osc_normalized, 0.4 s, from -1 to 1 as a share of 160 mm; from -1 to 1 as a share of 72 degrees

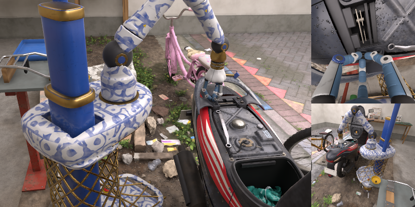R 437 -219 50, -1 0 -100, -99 -13 1, 7, tips 0 -12 145, 9 7 145, -11 4 145. Base. Camera -696 -800 705, 68 55 -49, 64 -77 3

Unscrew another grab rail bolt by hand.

[-0.001, 0.003, 0.002, 0.005, -0.002, 0.715, 1.00, 0.000, 0.000, 0.000, 0.010, -0.006, 0.000, 0.005, 0.013, 0.000, 0.000, 0.000, 0.000]
